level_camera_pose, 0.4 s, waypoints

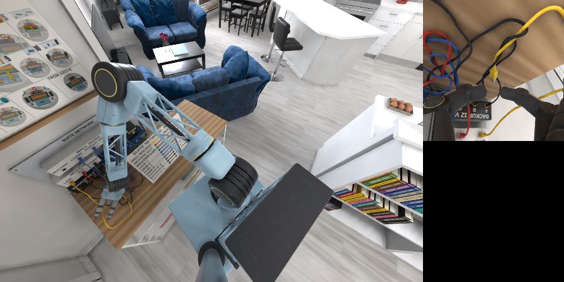R -602 900 199, -56 83 -2, -5 -5 -100, 21, tips 0 -24 158, 30 124 157, 0 21 160, -30 125 157. Base. Camera 1809, 0 84 54, 100 0 0
R350725300444583498495495400021t500500500i500500500m500500500r500500500 B500500500

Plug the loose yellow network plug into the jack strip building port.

R349727300444583498496494400022t500500499m500499500
